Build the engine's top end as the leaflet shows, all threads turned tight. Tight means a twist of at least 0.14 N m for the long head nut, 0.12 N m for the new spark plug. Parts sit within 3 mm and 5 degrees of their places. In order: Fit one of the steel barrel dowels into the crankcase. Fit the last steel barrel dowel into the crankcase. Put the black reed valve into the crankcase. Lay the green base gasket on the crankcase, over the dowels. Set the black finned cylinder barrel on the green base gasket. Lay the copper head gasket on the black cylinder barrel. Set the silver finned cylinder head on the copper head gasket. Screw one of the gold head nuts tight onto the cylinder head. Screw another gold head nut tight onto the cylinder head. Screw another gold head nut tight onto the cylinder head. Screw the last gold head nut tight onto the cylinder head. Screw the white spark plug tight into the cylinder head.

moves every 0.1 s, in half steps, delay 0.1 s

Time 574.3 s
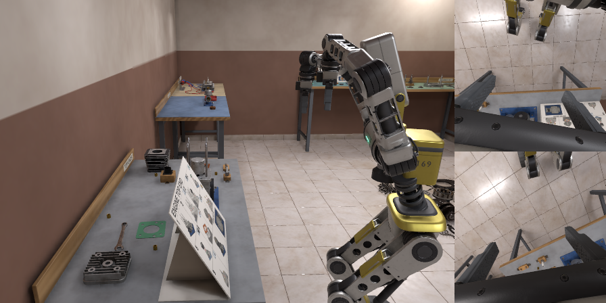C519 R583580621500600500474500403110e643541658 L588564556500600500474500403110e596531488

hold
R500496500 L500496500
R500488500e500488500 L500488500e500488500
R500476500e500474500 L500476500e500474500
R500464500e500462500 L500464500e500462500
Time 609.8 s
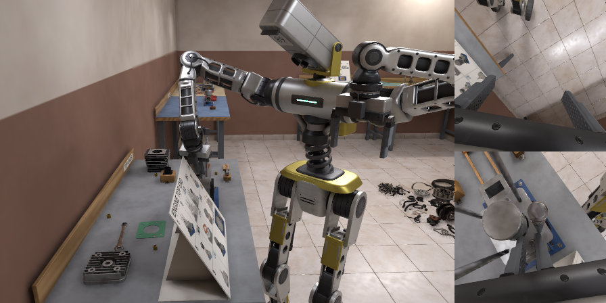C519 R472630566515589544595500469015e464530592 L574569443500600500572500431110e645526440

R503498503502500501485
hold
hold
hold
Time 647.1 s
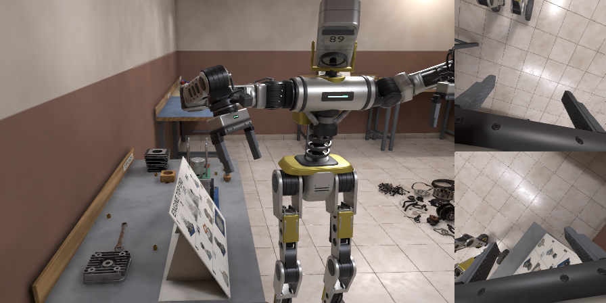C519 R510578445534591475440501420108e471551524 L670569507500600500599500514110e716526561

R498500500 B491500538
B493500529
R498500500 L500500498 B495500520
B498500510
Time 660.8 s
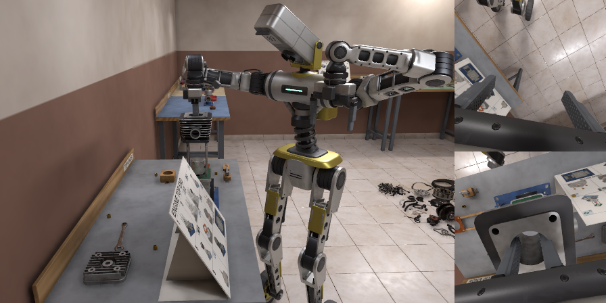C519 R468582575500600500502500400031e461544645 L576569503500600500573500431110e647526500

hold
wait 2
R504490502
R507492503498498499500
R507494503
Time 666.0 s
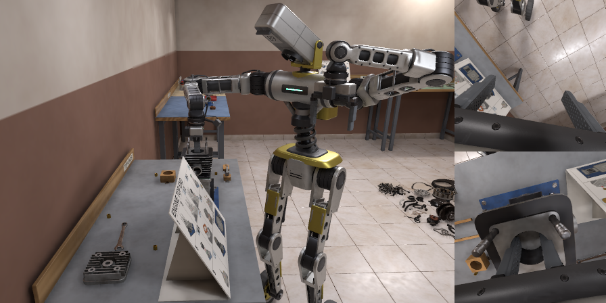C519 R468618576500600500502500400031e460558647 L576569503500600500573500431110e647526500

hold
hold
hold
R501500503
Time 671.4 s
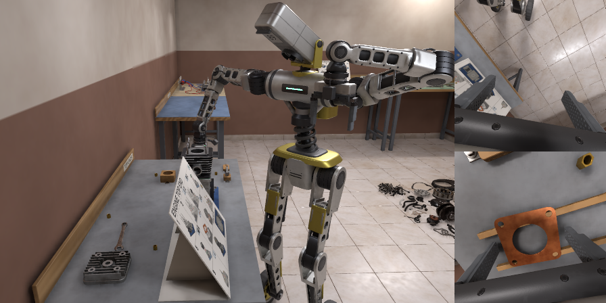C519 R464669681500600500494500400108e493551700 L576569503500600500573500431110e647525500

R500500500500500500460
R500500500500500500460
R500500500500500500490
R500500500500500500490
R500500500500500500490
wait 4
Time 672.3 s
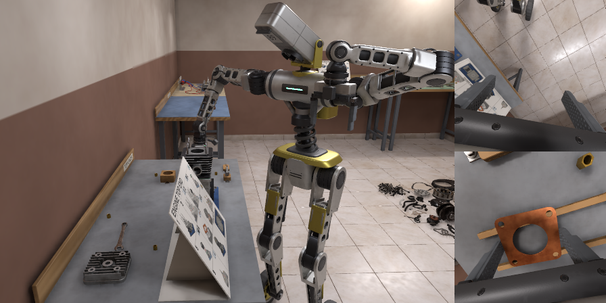C519 R464669681500600500494500400092e493551700 L576569503500600500573500431110e647525500

R500480500e509486504
R497456497e523472513
R491434481
R482420463499500502500
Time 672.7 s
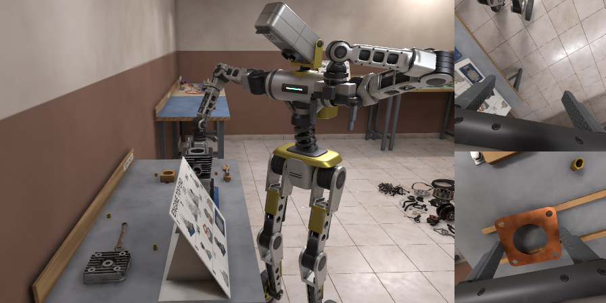C519 R464663681500600500494500400092e495548701 L576569503500600500573500431110e647525500

R474418446501498503500
R470422436501498503500
R471426425499498502500
R470430422498498504500e493508497
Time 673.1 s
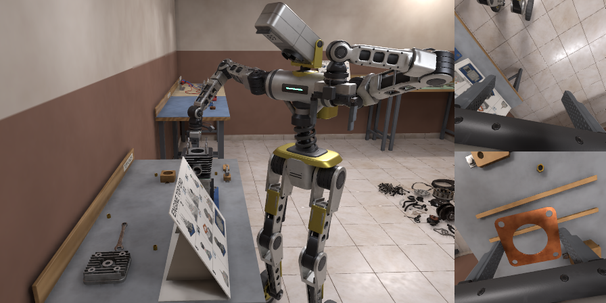C519 R458646669498600500495500400092e500543704 L576569503500600500573500431110e647525500

R473432419e484512492
R474432418501498503500e475512488
R479434416501498503500e468516483
R481434416499498502500
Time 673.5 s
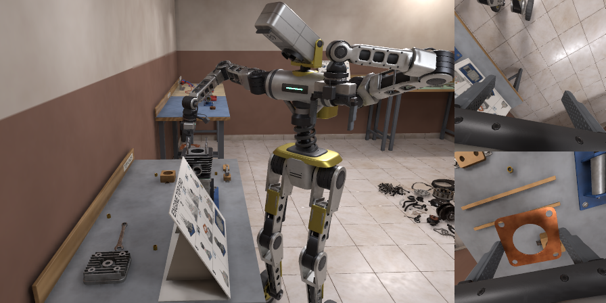C519 R453631652496600500496500400092e497545702 L576569503500600500573500431110e647525500

R484434416499498502500
R487436413
R491438410500498500500
R494438412500498500500
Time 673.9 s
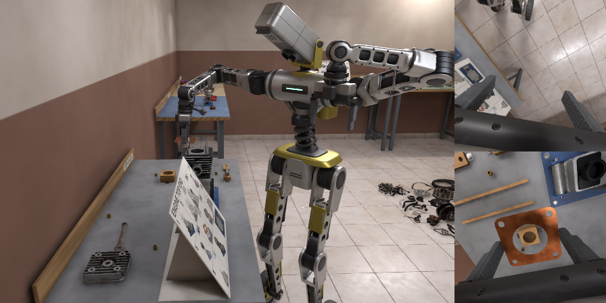C519 R450617633495600500497500400092e488549696 L576569503500600500573500431110e647525500

R499440411500498500500
R502442409500498500500
R508444407498498499500
R515448406498498499500e447502423
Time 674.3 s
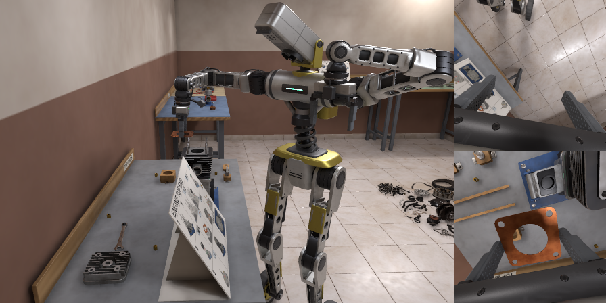C519 R450604614495600500499500400092e476553684 L576569503500600500573500431110e647525500

R524454405499498497500e450496417
R531462404501496498500e454494413
R540474404500496496500e462496410
R548486405500498496500
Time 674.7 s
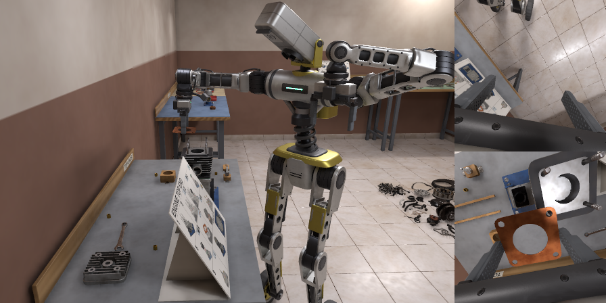C519 R455595594497600500501500400092e466553667 L576569503500600500573500431110e647525500

R554502417500498496500
R555514433
R539522458499500497500
R521524479499500497500
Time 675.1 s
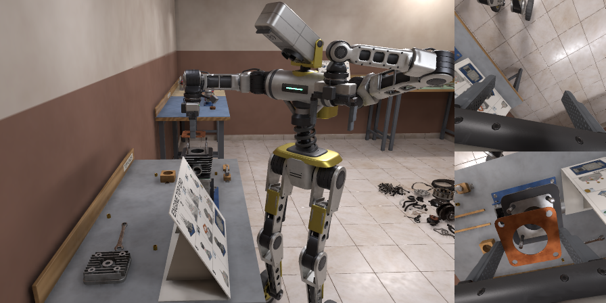C519 R466596577499600501502501400092e461553649 L576569503500600500573500431110e647525500

R508516493
R503506499
hold
hold
R500502500
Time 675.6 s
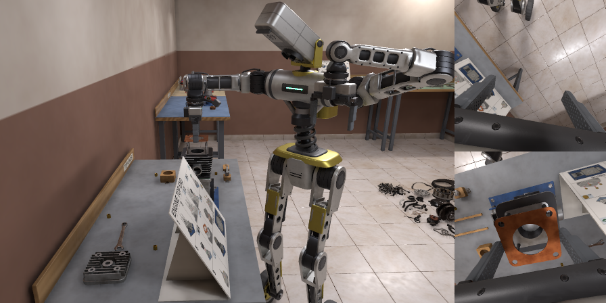C519 R468599576500600500502500400092e460554647 L576569503500600500573500431110e647525500

R501504498
R503506499500498500500
R503508499
R502510501
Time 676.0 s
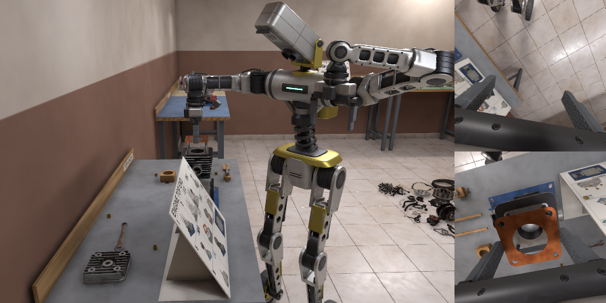C519 R468600576500600500503500400092e460555647 L576569503500600500573500431110e647525500

R500510500
R500508500
R500508500
R500506500
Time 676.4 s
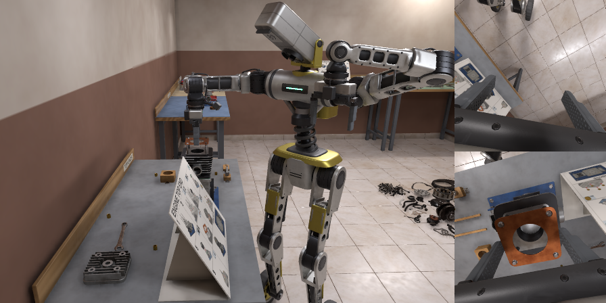C519 R468602576500600500503500400092e460556647 L576569503500600500573500431110e647525500

hold
hold
hold
R500518500 Le499508502
R500534500
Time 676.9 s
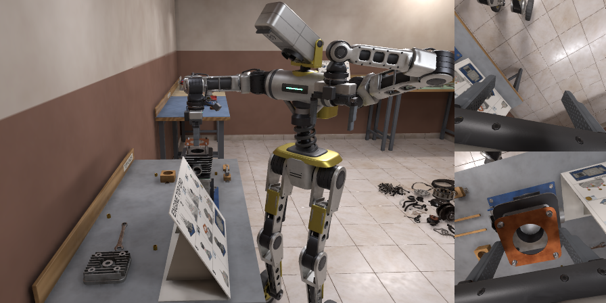C519 R468603576500600500503500400092e460556647 L576569503500600500573500431110e647525500

R500538500
R500528500
R502518501
R500506500
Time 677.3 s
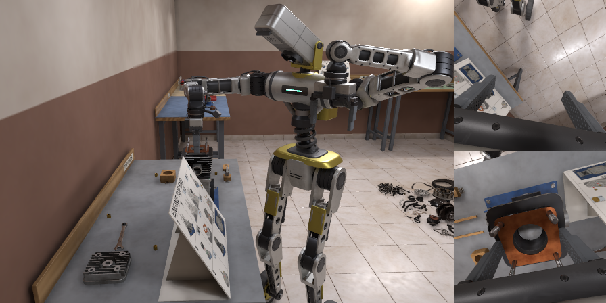C519 R468610576500600500503500400092e461559647 L576569503500600500573500431110e647526500

hold
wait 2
R500504500
R500506500
R500508500
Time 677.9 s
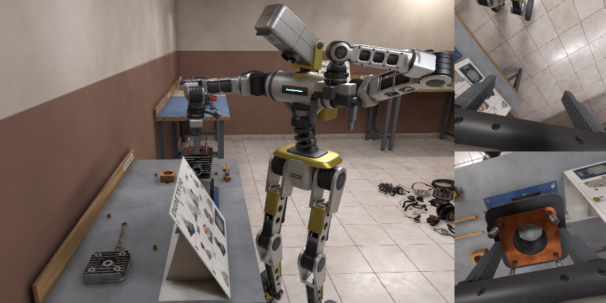C519 R468611576500600500503500400092e461560647 L576569503500600500573500431110e647526500

R500508500
R500506500
hold
hold
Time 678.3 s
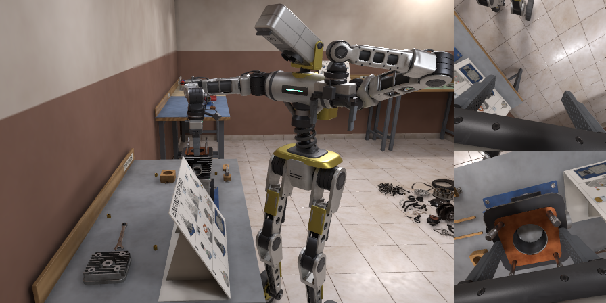C519 R468612576500600500503500400092e461560647 L576569503500600500573500431110e647526500

R500500500
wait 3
R500500500500500500510
R500500500500500500508
hold
hold
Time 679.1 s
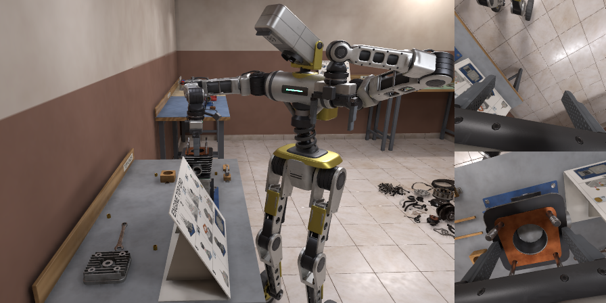C519 R468612576500600500503500400100e461560647 L576569503500600500573500431110e647526500

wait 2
R498474504
R495446511500502500500
R489426524500504500500
R483420536501504498500
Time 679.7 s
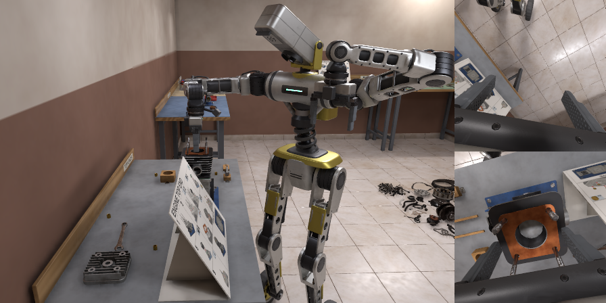C519 R468607577500600500502500400100e461558648 L576569503500600500573500431110e647526500

R471420544501508498500
R461424546500514500500
R456434548500524500500
R453442549500530500500
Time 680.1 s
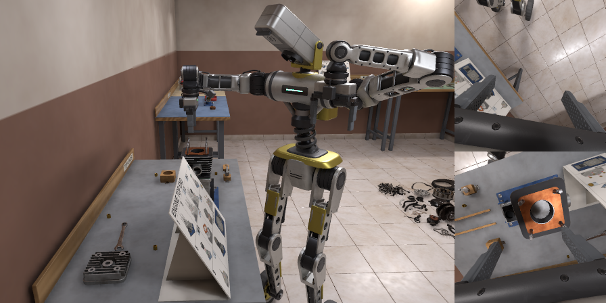C519 R462590585501600500496500400100e462553655 L576569503500600500573500431110e647526500

R459454541501526503500
R471464530501518503500
R484480517
hold
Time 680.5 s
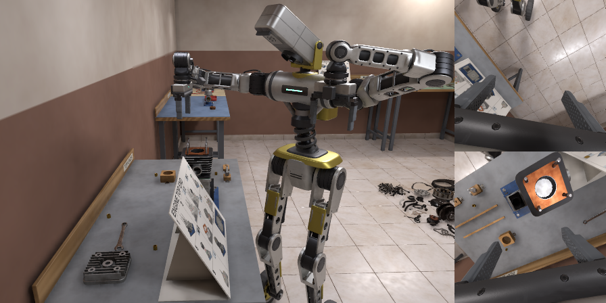C519 R454580594500600500478500402100e463550661 L576569503500600500573500431110e647526500

hold
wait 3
R501502498
hold
hold
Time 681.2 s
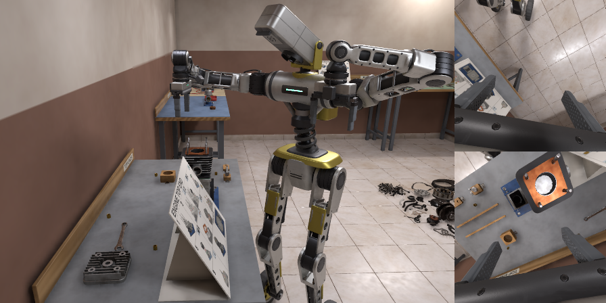C519 R453579594500600500477500403100e463550661 L576569503500600500573500431110e647526500

hold
B500500499
B500500495
B500500490
B500500484
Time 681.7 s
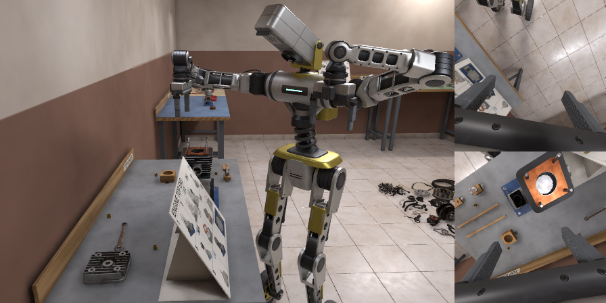C519 R453579596500600500476500403100e464550661 L575569503500600500572500431110e646526500

B500500479
B500500474
R499500502 B499500468
B499500463
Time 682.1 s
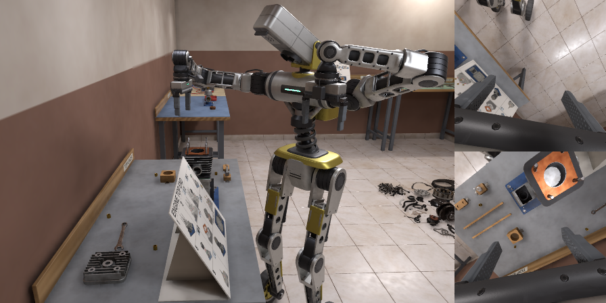C519 R452579604500600500470500405100e467550668 L568569503500600500567500426110e640526497

B499500458
B500500454
L498500499 B500500449
B500500445
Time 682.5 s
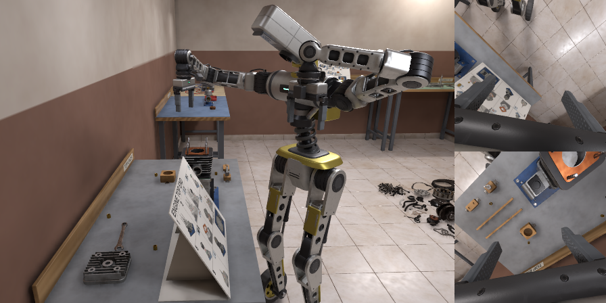C519 R453579622500600500458500409100e475550683 L555569507500600500557500418110e626526491

R500500502 B499500441
B499500437
B499500433
B499500429
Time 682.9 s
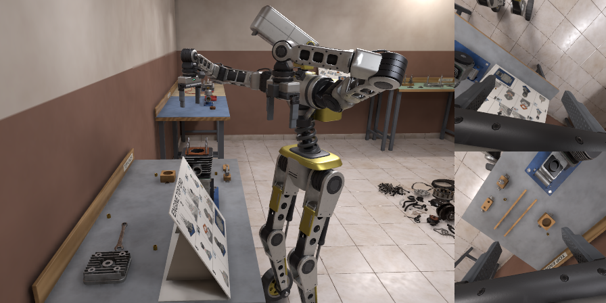C519 R458579645500600500442500418100e490550700 L537569514500600500542500409110e605526485

B499500426
L500500502 B499500423
R500500500500502500500 B499500421
B499500419
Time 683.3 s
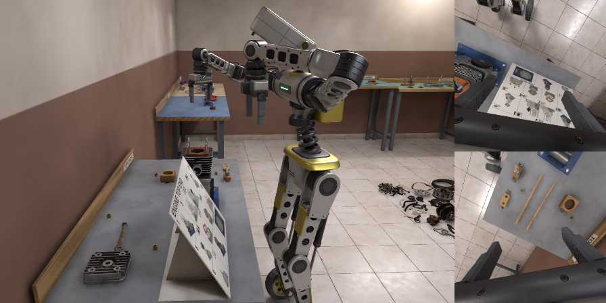C519 R469579672500600500426500433100e512550719 L517569527500600500521500402110e578526484

B499500417
L500500500 B499500415
R503500501 B499500414
B499500413
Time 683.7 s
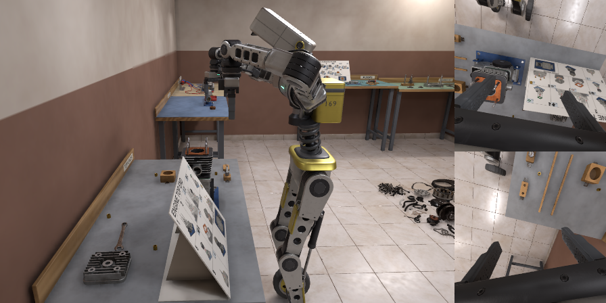C519 R488579699499600500411500454100e542550733 L499569546500600500496500400110e548526489

B499501412
B499501412
B499500412
B499500412
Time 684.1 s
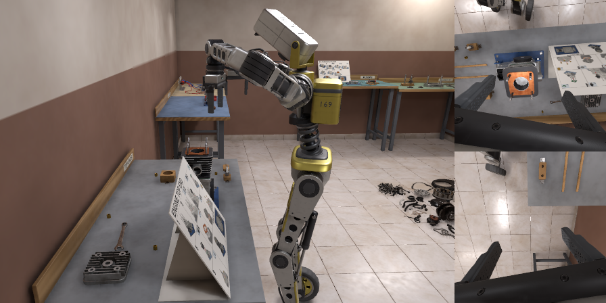C519 R516579721499600500402500479100e576550740 L486569570500600500470500405110e518526503

B499500413
B499500415
B499500416
B499500417
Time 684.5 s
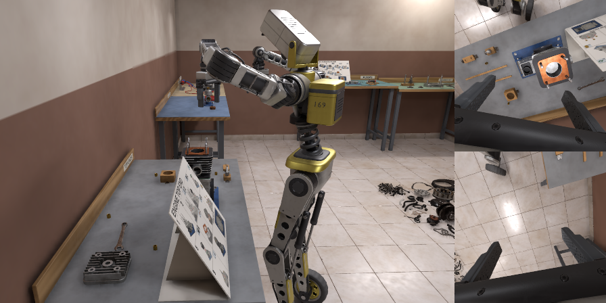C519 R547579734500600500400499504100e610550738 L480569596500600500447500415110e494526523

B499500419
B499500422
B500500425
B500500428
